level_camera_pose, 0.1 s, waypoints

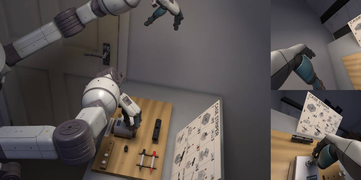R 44 1062 1057, 3 100 -2, 77 -4 -64, 7, tips 21 44 153, 34 72 154, 9 71 154. L 166 680 1332, -21 93 30, -97 -15 -21, 119, tips 21 14 152, 30 -130 154, 6 -130 154. Base. Camera 1157, 4 63 78, 100 -6 0
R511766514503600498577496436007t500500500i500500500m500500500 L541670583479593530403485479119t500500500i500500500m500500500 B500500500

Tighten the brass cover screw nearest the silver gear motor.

R511766514503600498578496437000t501505498i499498499m500499499 L541670583479593529403485480119
